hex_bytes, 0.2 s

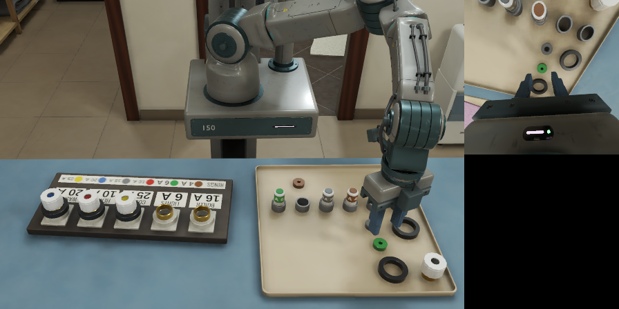R 276 641 571, 0 100 -1, 93 1 38, 39. Base. Camera 710, -1 64 77, 100 1 0

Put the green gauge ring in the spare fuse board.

7F8802934800800800A51800800800
